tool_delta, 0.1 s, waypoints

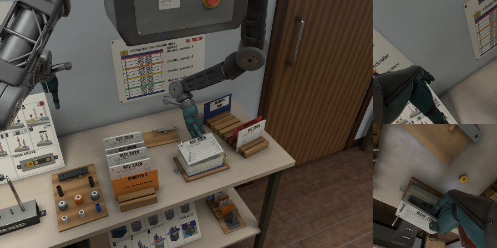R 54 818 971, 41 8 -91, 13 98 14, 11, tips 15 35 124, 24 60 126, 6 61 125, -11 43 56. L -463 620 955, 0 100 0, 39 0 -92, 96, tips 15 12 123, 21 -106 124, 4 -106 125, -13 -107 122. Base. Camera 915, 0 61 79, 100 0 0

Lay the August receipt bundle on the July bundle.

R500499485501501499499t500500500i500499500m500499500r500500500 L500499500 B500500500
